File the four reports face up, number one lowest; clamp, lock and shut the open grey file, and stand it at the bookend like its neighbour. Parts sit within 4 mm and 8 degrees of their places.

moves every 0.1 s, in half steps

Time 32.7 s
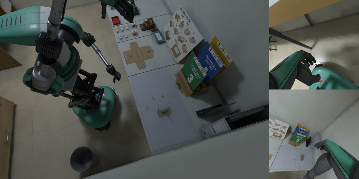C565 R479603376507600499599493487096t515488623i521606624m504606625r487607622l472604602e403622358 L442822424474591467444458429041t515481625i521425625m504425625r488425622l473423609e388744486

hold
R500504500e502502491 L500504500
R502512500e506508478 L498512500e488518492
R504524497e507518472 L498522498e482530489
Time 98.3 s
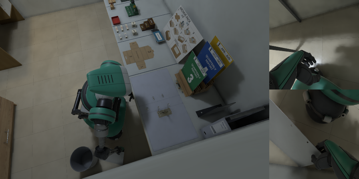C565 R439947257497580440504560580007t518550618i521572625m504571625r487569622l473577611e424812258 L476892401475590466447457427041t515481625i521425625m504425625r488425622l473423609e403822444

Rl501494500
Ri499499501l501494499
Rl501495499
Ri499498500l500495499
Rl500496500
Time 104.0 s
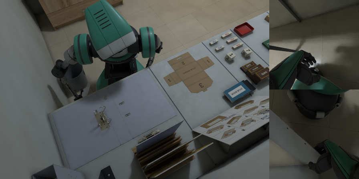C562 R348918434434575507575566495031t515524624i521570626m504570625r487570622l473572609e347786449 L498864425461590518418457538041t515481625i521425625m504425625r488425622l473423609e525795505

R500500500t500499500
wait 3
R500500500t500503500i499498500r500495500l500496500
Rt501510498i499494499m500498499r500494500l500495500
Rt502519496i499489498m500495499
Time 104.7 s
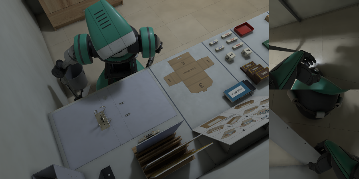C562 R348918434434575507575566495029t515526624i521570626m504570625r487567622l473569609e348786449 L498864425461590518418457538041t515481625i521425625m504425625r488425622l473423609e525795505

Rt502520494i500488497m500494499
Rt499493502i500502501m500500501r500503500l500503500
Ri501507501
R502500500i500509502
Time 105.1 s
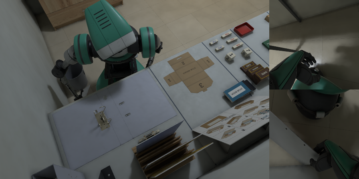C562 R348918434434575507575566495021t515532624i521567625m504567625r487567622l473570609e348786449 L498864425461590518418457538041t515481625i521425625m504425625r488425622l473423609e525795505

Ri500505500
Rt500501500i500500501m500498500r500499500l500498500
R500500500t500501500i500497500
R500502500i500496500m500497500
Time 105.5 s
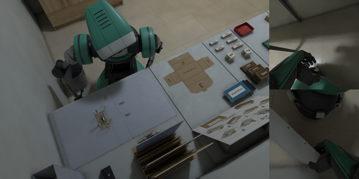C562 R348919434434575507575566495027t515527625i521570626m504568626r487568622l473569609e348786449 L498864425461590518418457538041t515481625i521425625m504425625r488425622l473423609e525795505

hold
hold
Ri500498500
R502500500t500504499i500497499m500499499r500494500l500495500
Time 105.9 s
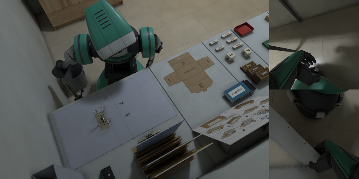C562 R348919434434575507575566495025t515527625i521568626m504566626r487567622l473569609e348787449 L498864425461590518418457538041t515481625i521425625m504425625r488425622l473423609e525795505

Rt501509498i500494499m500497499r500493500l500494500
Rt501514496i500492498m500496499
R500500500t501515496i500491498m500496499
Rt499495501i500501500m500501500r500504500l500504500
